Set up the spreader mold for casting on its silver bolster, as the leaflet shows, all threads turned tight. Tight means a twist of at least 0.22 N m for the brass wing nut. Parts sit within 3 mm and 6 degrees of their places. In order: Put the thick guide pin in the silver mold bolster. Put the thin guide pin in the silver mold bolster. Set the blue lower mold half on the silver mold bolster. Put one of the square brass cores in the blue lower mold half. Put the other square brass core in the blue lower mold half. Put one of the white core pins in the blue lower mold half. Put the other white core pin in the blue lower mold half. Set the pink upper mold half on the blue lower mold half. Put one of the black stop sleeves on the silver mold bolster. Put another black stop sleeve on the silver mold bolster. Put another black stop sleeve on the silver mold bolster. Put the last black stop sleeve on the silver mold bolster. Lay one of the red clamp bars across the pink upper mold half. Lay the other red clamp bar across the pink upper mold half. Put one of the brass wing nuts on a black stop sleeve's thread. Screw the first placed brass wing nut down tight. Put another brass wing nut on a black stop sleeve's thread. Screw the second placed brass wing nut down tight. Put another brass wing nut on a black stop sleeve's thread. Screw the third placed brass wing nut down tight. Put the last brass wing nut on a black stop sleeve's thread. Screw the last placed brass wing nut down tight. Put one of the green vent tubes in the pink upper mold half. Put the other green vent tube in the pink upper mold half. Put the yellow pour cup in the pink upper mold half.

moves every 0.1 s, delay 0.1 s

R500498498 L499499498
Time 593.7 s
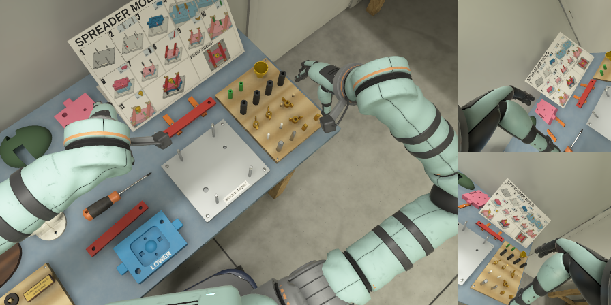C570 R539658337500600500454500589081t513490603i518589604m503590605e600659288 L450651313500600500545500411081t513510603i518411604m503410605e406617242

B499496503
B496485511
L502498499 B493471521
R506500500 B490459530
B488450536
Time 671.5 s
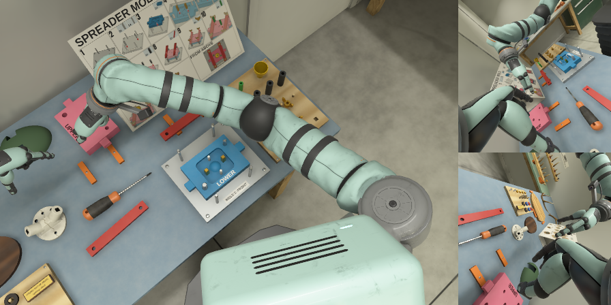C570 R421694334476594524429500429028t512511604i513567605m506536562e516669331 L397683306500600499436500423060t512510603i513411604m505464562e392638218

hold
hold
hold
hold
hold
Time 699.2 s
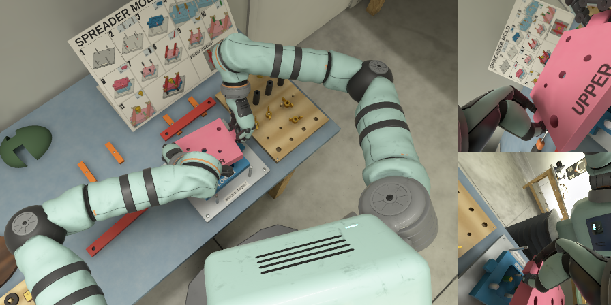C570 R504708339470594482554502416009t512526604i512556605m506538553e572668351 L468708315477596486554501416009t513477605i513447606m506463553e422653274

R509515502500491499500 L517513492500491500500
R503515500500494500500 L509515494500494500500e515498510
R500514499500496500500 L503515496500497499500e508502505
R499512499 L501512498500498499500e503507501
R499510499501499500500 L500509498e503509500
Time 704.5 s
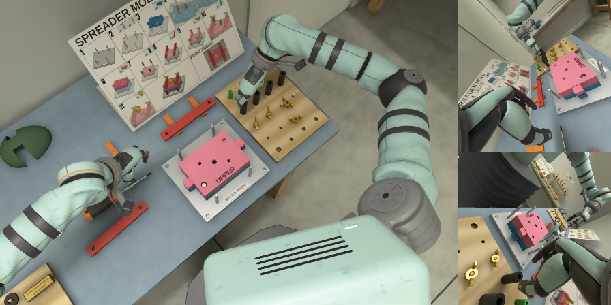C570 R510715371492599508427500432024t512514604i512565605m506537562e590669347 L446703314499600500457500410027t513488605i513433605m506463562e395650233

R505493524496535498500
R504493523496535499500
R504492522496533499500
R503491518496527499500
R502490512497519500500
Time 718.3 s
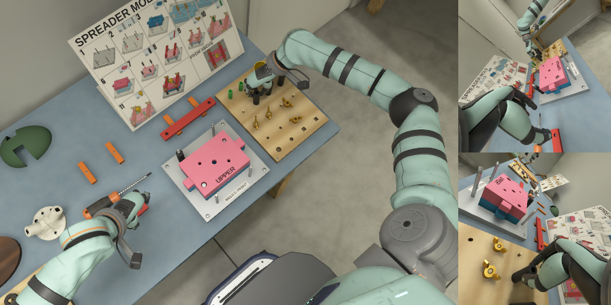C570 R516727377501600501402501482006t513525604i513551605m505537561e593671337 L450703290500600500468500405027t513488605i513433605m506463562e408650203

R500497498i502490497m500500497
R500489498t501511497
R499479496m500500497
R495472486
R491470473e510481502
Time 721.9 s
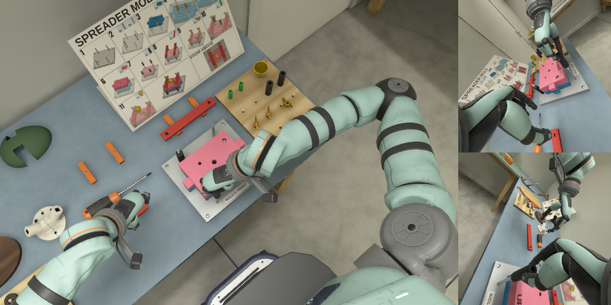C570 R491707304496600502402497482006t514526604i514552605m505538553e581668340 L450703290499600500468500405027t513488605i513433605m506463562e408650203

R500510499
R501517499
R501522499
R501526499
R501527499
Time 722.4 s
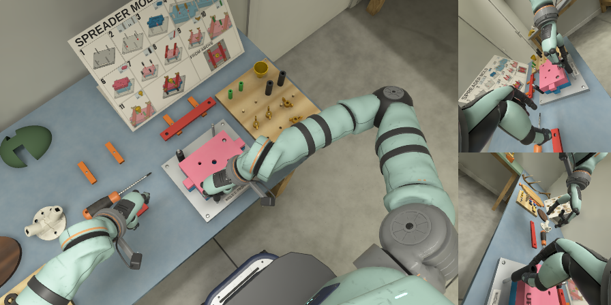C570 R491717304496600502402497482006t514526604i514552605m505538553e582675338 L450703290500600500468500405027t513488605i513433605m506463562e408650203

R501525499
R501519499
R501511499
R501504499
hold
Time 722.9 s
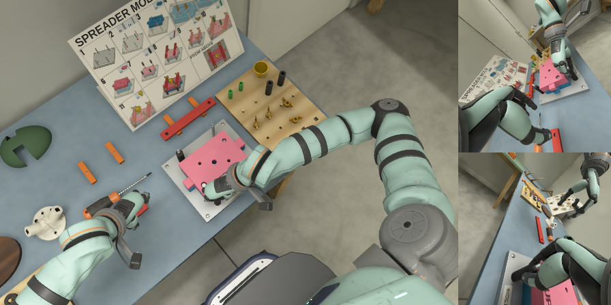C570 R491726304496600502402497482006t514527604i514552605m505538552e583680335 L450703290500600500468500405027t513488605i513433605m506463562e408650203

R501500499
hold
Rt501507498i501491497
Rt500503499i500497499
R501499499t500499500i500501500
R501498499t500499500i500501500
Rt500498500i500502500
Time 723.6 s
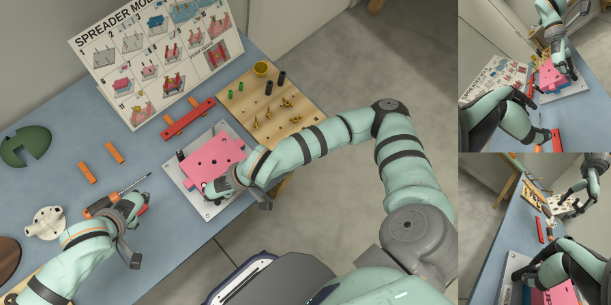C570 R491726304496600502402497482008t514525604i514554606m505538553e583680335 L450703290500600500468500405027t513488605i513433605m506463562e408650203

R501498499t500498500i500502500
R501496499t500495500i500506500m500500501
R501488499t500492500i500508500m500499505
R501479500t499493500m500500505e500491504
R505472509i499504500m500500505
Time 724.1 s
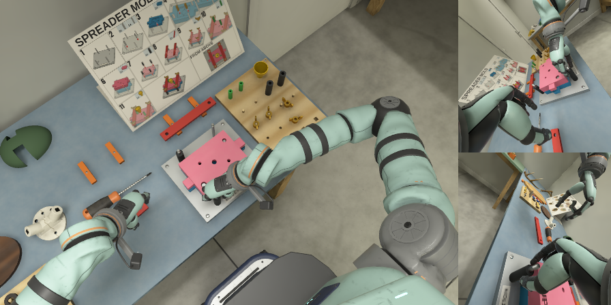C570 R491722304496600502402497482019t514518604i513561606m505537557e583678336 L450703290500600500468500405027t513488605i513433605m506463562e409650203

R509469520m500500505
R514477531m500499504
R518488541500499499500m500499503
R521497546
R521501547500500499500
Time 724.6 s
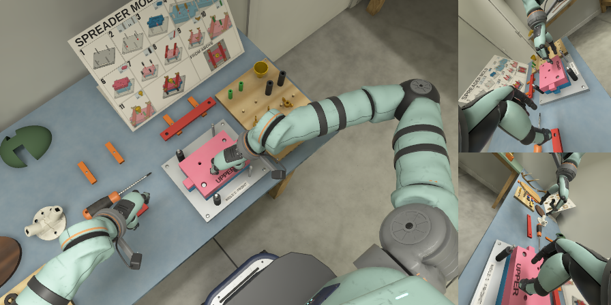C570 R499713322497600502402497481021t513516604i513563606m505536562e595664339 L450703290500600500468500405027t513488605i513433605m506463562e409650203

R521503547
R521504547
R521504547500500499500
R521505547501500498500
R520505547
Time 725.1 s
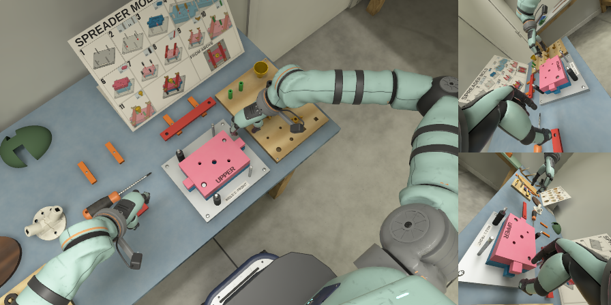C570 R510715349498600501402499481021t513516604i513563606m505536562e603660337 L450703290500600500468500405027t513488605i513433605m506463562e409650203

R521505547501500499500
R521504547500500499500
R520504547
R520504546501500498500
R519505542
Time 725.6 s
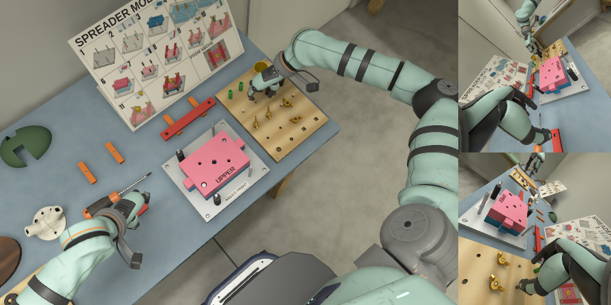C570 R521718376500600501402500481021t513516604i513563606m505536562e600663337 L450703290499600500468500405027t513488605i513433605m506463562e409650203

R514507531
R508508518
R503504507
hold
hold
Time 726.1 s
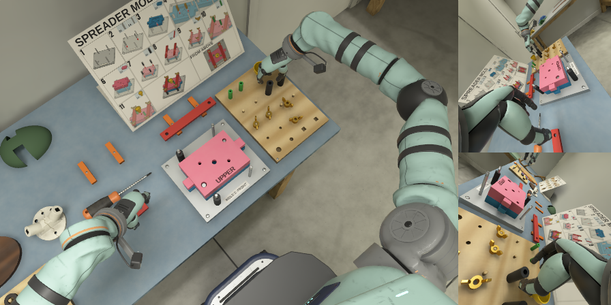C570 R526722385500600501402501481021t513516604i513563606m505536562e595666338 L450703290499600500468500405027t513488605i513433605m506463562e409650203

R500499498
hold
hold
R499499498
hold
R500498498
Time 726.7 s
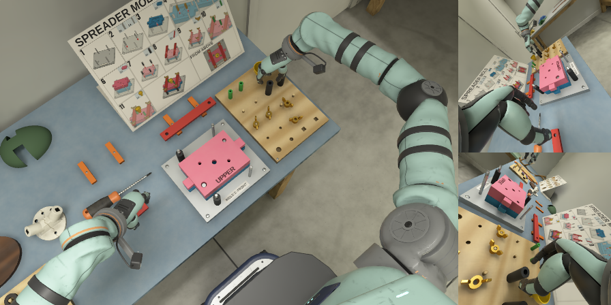C570 R525722385501600501402501481021t513516604i513563606m505536562e595666338 L450703290499600500468500405027t513488605i513433605m506463562e409650203

hold
hold
R501503498t500505500i500494500
R501507497500501500500
R501508498t500505500i500493500
R500507499t499504500i500493500
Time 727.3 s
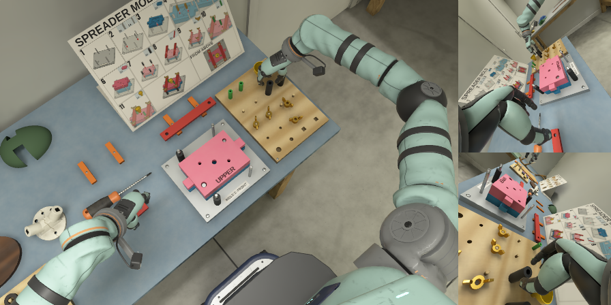C570 R526725385501600501402501482015t513520604i513558606m505536562e595667338 L450703290499600500468500405027t513488605i513433605m506463562e409650203

R500503499t499504500i500493500
Rt500504500i501493500
R501498498t500504500i501493500
Rt500501500i500496499
Rt501505498i501493497m500500499
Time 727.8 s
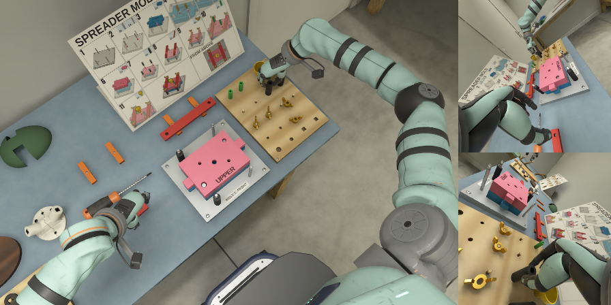C570 R526726385501600501402501482008t512523605i513551607m505536562e595668337 L450703290499600500468500405027t513488605i513433605m506463562e409650203

Rt501510497i502490496m500500497
Rt502512496i502490496
Rt501512497i502490497m500500497
Rm500500497
R500497499i501489496
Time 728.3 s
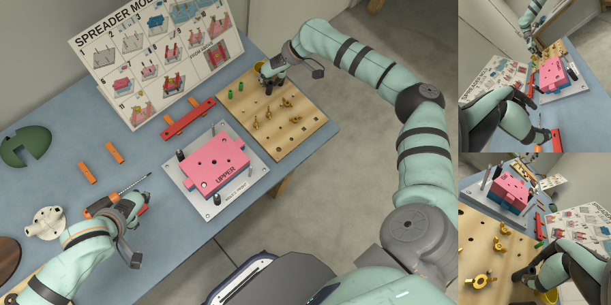C570 R526726385501600501402501482006t513524604i514550606m505537559e595668337 L450703290499600500468500405027t513488605i513433605m506463562e409650203

R500491499m500500497
R499484497
R492479491
R482477484m500500498
R473478475
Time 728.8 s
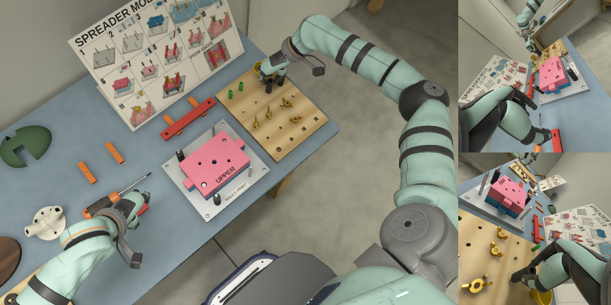C570 R523720383501600502402501482006t513524604i513549605m506537555e596664338 L450703290499600500468500405027t513488605i513433605m506463562e409650203

R466481468
R462481466m500501498
R462482465
R462482465
R463482466
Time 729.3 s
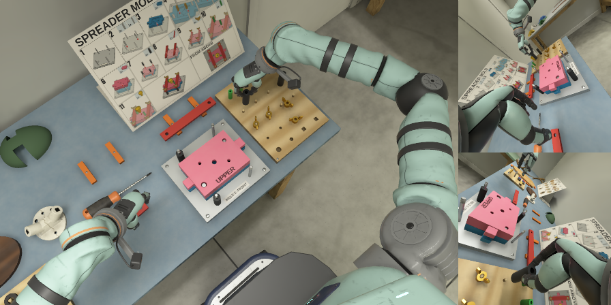C570 R504710366501600502402502482007t513524604i513549605m506538553e590661340 L450703290500600500468500405027t513488605i513433605m506463562e409650203

R464482467
R467485469
R476493477
R487501486e487499502
R495502494e494500501
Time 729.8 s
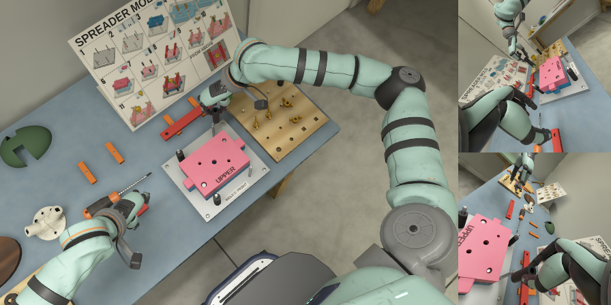C570 R487704351501600502402502482007t513524604i513549605m506538553e581659342 L450703290500600500468500405027t513488605i513433605m506463562e408650203

hold
hold
hold
hold
hold
hold
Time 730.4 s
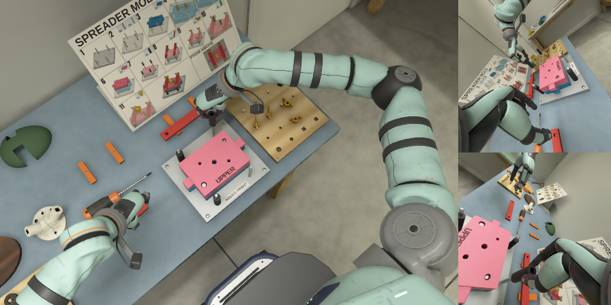C570 R487705350501600501402501482007t513524604i513549605m506538553e580660342 L450703290500600500468500405027t513488605i513433605m506463562e408650203

R501498499
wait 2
R500500499499500500500
R500501500498500500500
R500502500
R501504499
R501511499
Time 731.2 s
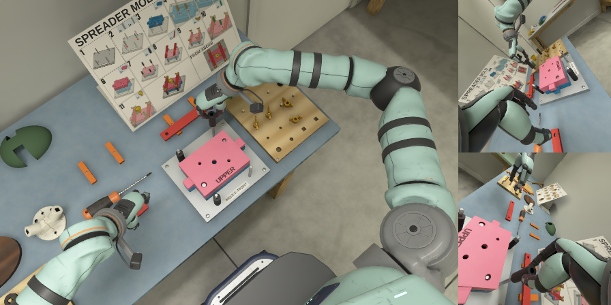C570 R486706351501600499402501482007t513524604i513549605m506538553e580661342 L450703290500600500468500405027t513488605i513433605m506463562e408650203

R501517499
R501522499
R501526499
R501527498
R501525499
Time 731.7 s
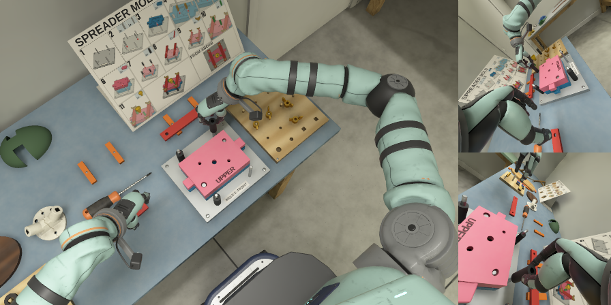C570 R487719351501600499402501482007t513524604i513549605m506538553e579668340 L450703290500600500468500405027t513488605i513433605m506463562e408650203

R500518499
R501511499
R501504498
hold
hold
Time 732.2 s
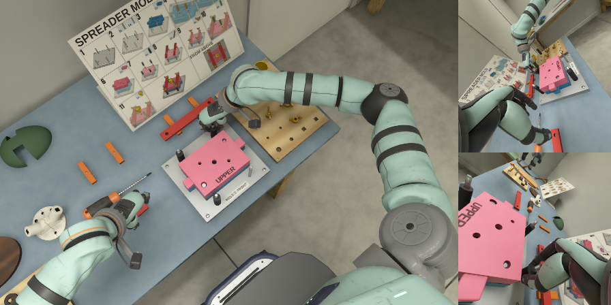C570 R487726350501600499402501482007t512524604i513549605m506538553e579671339 L450703290500600500468500405027t513488605i513433605m506463562e408650203

Rt501506499i501495499
R500498499t501500500i500499500
Rt500499500i500501500
R501498499t500498500i500501500
R501497499t500498500i500502500
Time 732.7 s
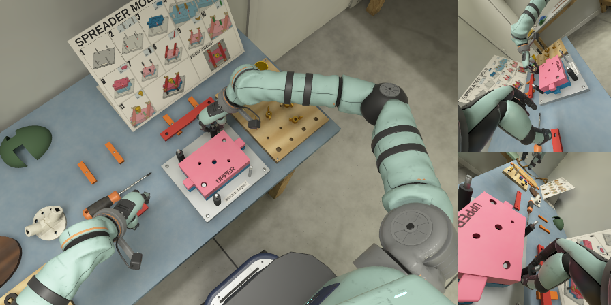C570 R487726350501600499402501482010t513522604i513551606m506538553e579671339 L450703290500600500468500405027t513488605i513433605m506463562e408650203

R500495499t500497500i500503500
R500488499t500492500i500510499m500499504
R502479500t500494500i500510499
R507470505t500497500m500499506
R514467511m500500505
